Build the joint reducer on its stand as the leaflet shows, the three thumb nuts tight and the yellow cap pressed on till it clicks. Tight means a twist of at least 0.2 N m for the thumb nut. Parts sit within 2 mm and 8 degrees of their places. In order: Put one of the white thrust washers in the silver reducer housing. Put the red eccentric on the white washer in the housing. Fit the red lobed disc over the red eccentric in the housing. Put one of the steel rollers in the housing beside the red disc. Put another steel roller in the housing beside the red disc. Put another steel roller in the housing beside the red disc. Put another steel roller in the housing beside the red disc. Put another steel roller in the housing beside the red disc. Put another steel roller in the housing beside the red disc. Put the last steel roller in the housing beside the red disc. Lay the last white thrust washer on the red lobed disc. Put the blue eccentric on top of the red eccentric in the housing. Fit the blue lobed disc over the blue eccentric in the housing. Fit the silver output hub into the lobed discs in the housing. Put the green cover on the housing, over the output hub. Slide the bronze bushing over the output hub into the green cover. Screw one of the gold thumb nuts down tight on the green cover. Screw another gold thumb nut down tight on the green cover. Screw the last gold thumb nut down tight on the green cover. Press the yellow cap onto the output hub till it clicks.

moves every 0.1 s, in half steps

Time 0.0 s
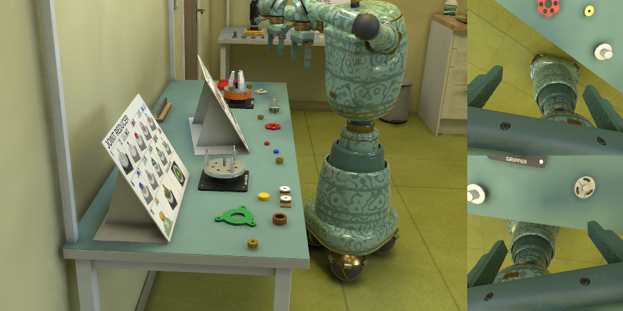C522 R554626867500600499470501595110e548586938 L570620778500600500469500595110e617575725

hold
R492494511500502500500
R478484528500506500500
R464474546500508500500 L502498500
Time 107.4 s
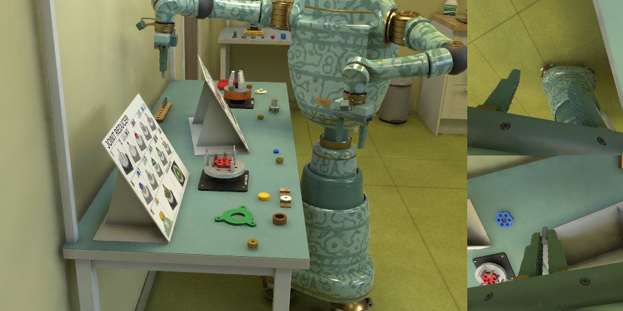C522 R444611711494600501506500600009e473566779 L591649631500600500428500569066e662583640

B526516501
B525515501
B524515500
B523514500
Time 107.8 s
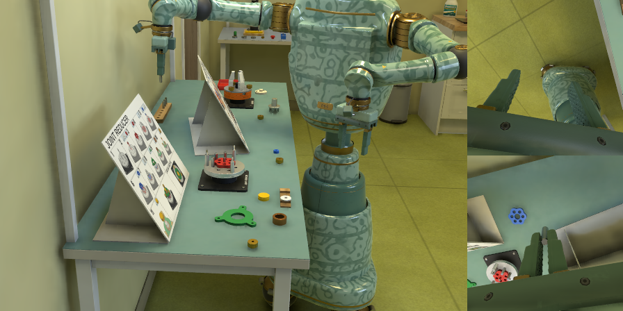C522 R443611698494600501506500600009e473566766 L590649619500600500428500569066e662583628

B522514500
B521513500
B519512500
B517511500
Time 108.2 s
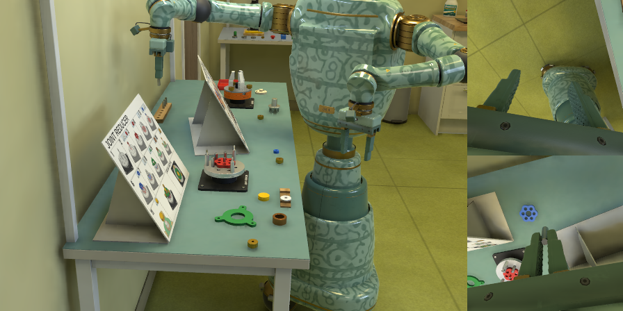C522 R443611688494600501506500600009e472566756 L590649609500600500428500569066e661583618

B516510500
B514508500
B512507500
B510506500
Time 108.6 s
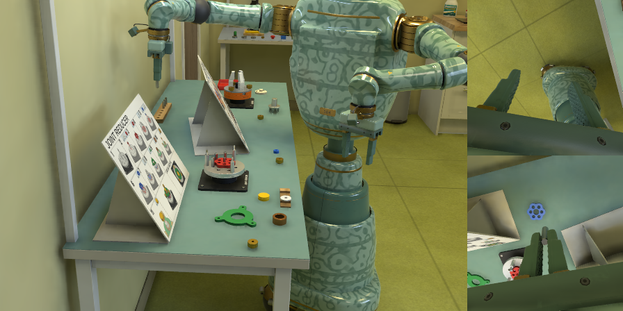C522 R442611681494600501506500600009e472566749 L590649602500600500428500569066e661583611

B508505500
B506504500
B504502500
hold
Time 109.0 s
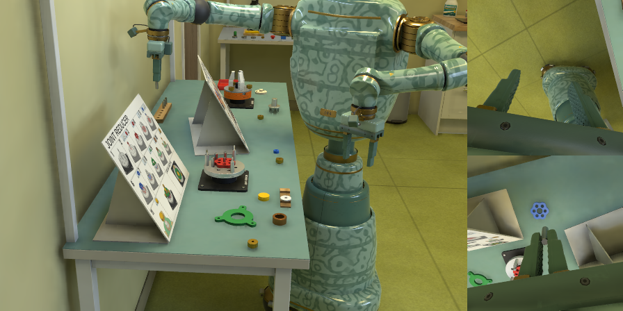C522 R442611679494600501506500600009e472566745 L589649599500600500428500569066e660583607

hold
hold
hold
hold
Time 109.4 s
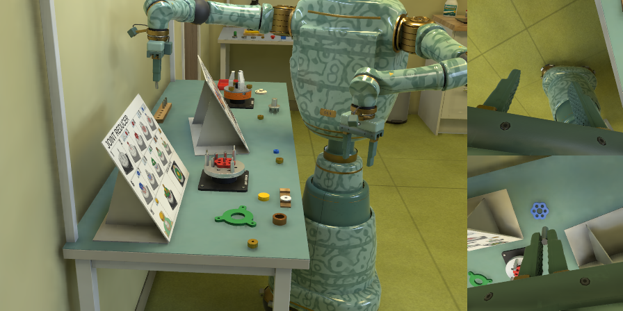C522 R442611679494600501506500600009e471566745 L589649600500600500428500569066e660583607

hold
hold
R515510487
R533522470
R553538452
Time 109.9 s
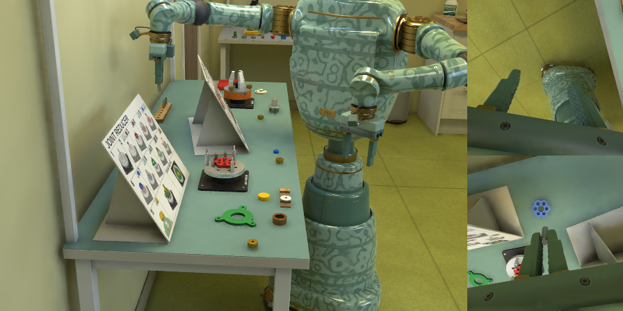C522 R445613676494600501506500600009e472567744 L589649600500600500428500569066e660583607

R568550437
R579558427
R584560422
R586560422498502500500
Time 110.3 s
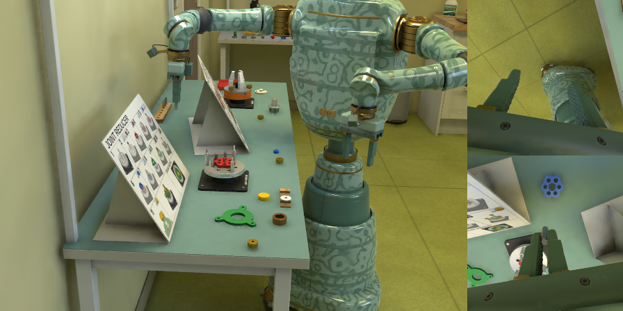C522 R461625661494600501506499600009e473573732 L589649600500600500428500569066e660583607

R583560424
R584562422
R582562421
R581562425e544546426
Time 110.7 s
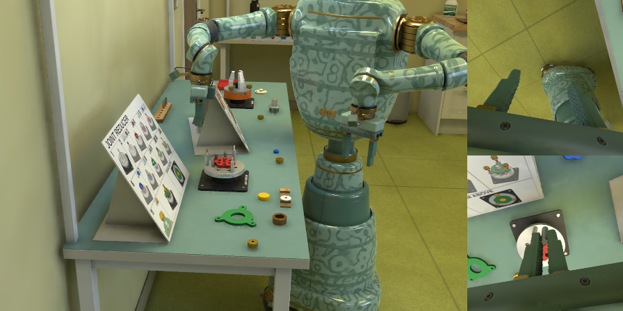C522 R479639644495600501508499600009e480581716 L589649600500600500428500569066e660583607

R576560430
R561558443
R546552455
R528540473496500501500
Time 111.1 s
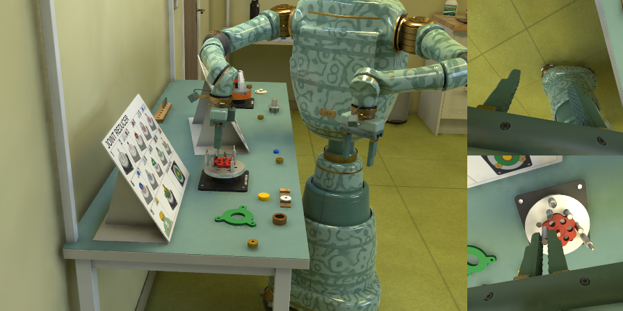C522 R492651632495600501508499600009e490589703 L589649600500600500428500569066e660583607

R515530489
R503514496498500500500
hold
hold
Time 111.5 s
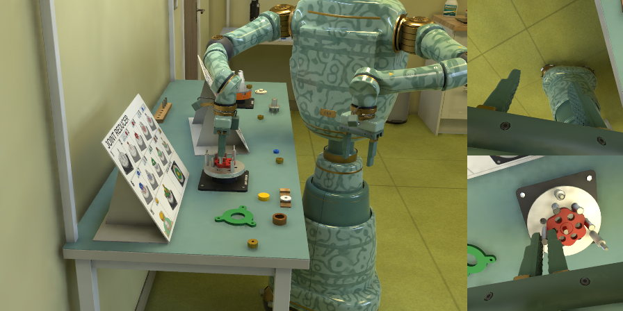C522 R494655630495600500508500600009e492591702 L589649600500600500428500569066e660583607

R500498502
hold
R496498501
R490498500
R490502500
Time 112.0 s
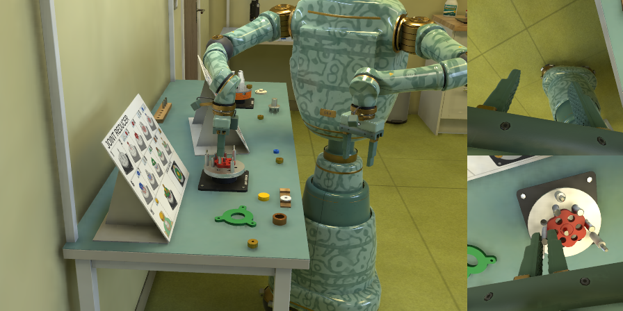C522 R493655630495600500508500600009e492591702 L589649600500600500428500569066e660583607

R496506499
R500508500
R500506500
R500506502
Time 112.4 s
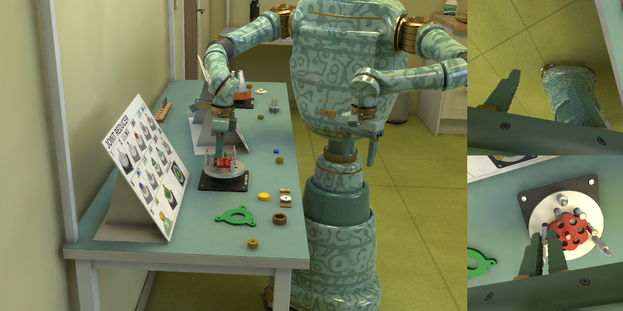C522 R492657630495600500508500600009e492592702 L589649600500600500428500569066e660583607

R502504502
R502506500
R500508500
R500510500
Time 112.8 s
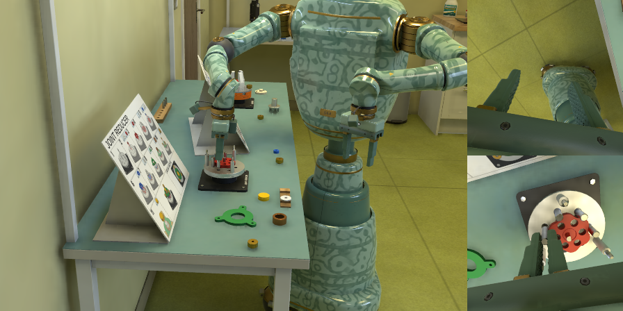C522 R492659630495600500508500600009e493593701 L589649600500600500428500569066e660583607

R502510500
R502510502
R502510502
R500510500
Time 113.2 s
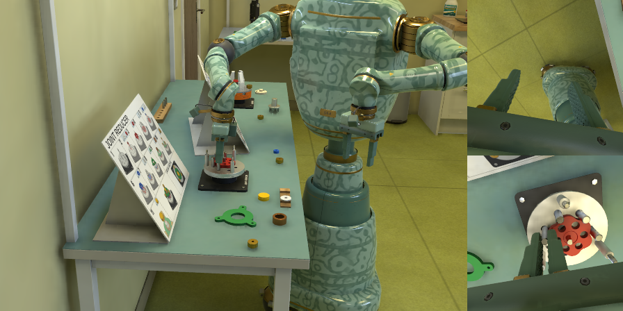C522 R492661630495600500508501600009e493594701 L589649600500600500428500569066e660583607

R502512500
R502510502
R502506502
R502504502
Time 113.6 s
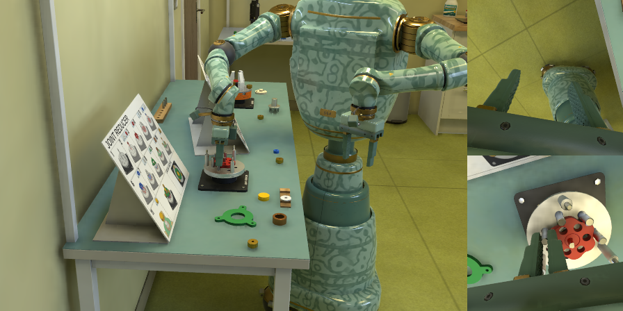C522 R493663630495600500508501600009e494595701 L589649600500600500428500569066e660583607

hold
hold
R502502502500500500510
R502502502500500500506
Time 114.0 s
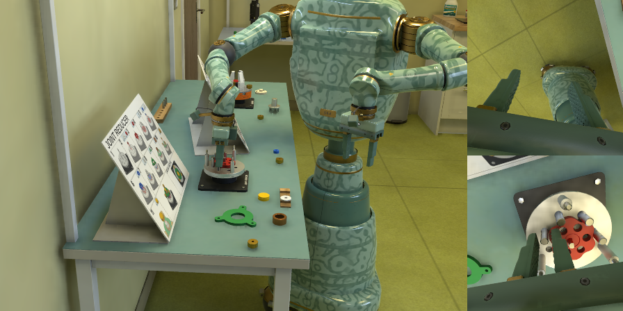C522 R493663630495600500508501600019e494595701 L589649600500600500428500569066e660583607

R500500500
hold
hold
hold
R500478502
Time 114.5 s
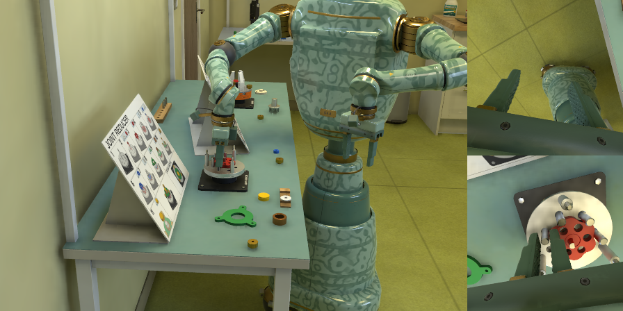C522 R493663630495600500508501600015e494595701 L589649600500600500428500569066e660583607

R497454505
R484436517
R467430532500500498500
R444430552
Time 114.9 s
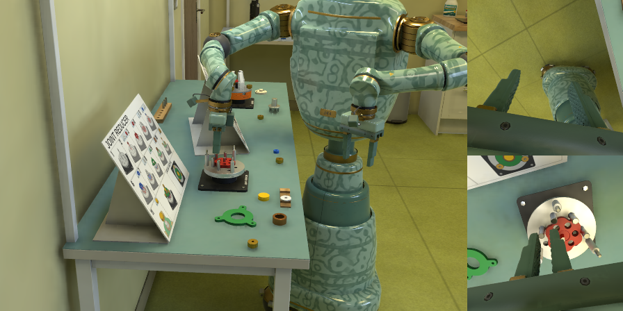C522 R489652633495600499508501600015e488589705 L589649600500600500428500569066e660583607

R428434569501500496500e449466569
R422436578e451470576
R420436581503500496500
R420436579
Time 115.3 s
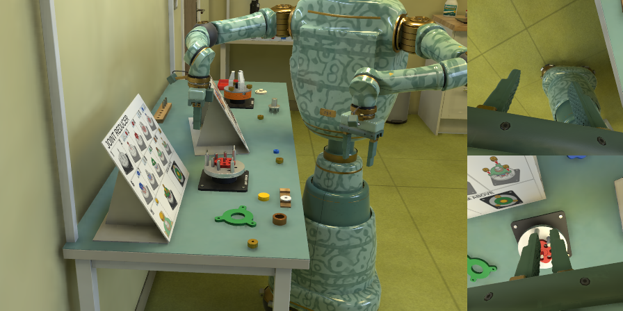C522 R473638648497600499507501600015e478581721 L589649600500600500428500569066e660583607

R418436579
R418436579500500498500
R420436579501500496500
R420436577
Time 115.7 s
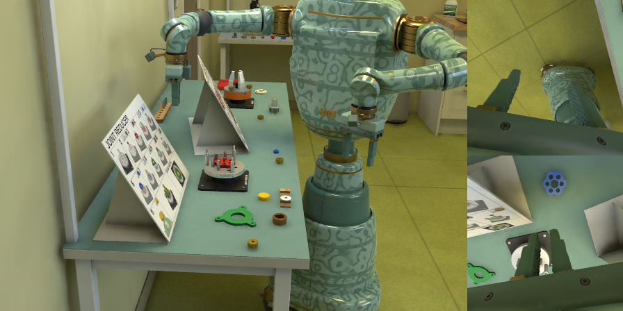C522 R456624664498600499507501600015e473573736 L589649600500600500428500569066e660583607

R426440572502500498500
R438450561502500498500
R449460549500500498500
R464470535
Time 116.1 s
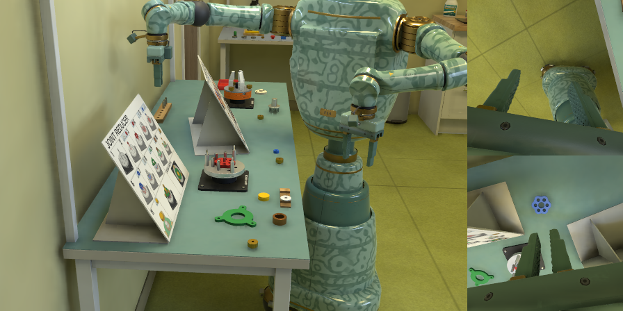C522 R442614677500600500507500600015e472567743 L589649600500600500428500569066e660583607

R477480524
R489490512502500500500
hold
hold
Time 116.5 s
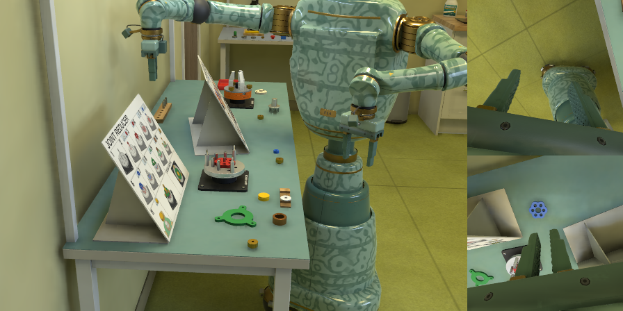C522 R439611680500600500507500600015e472565745 L589649600500600500428500569066e660583607

hold
hold
B499499500
B495497500
B488493500
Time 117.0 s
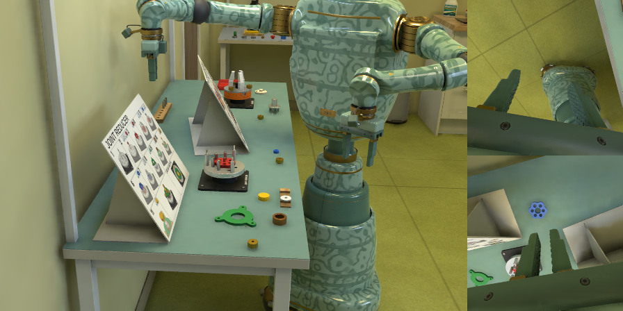C522 R439611681500600500507500600015e472565746 L589649600500600500428500569066e660583608

B481489500
B476486500
B471483500
B466480500
